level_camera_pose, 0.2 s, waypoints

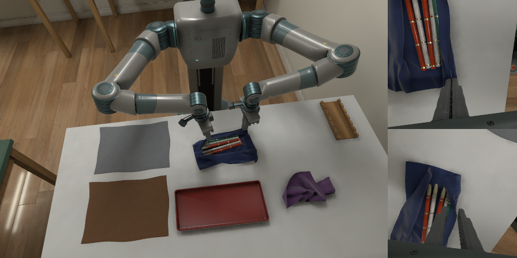R 7 1007 561, 14 99 1, -35 4 94, 24. L 191 1030 613, 0 100 0, -27 0 96, 2. Base. Camera 1934, -5 86 51, 100 6 0
R502752390514599501465504594024 L548757403500600500473500596002 B500500500

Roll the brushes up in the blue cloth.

R502752390514599501466503594024 L548753403499600507470493595000
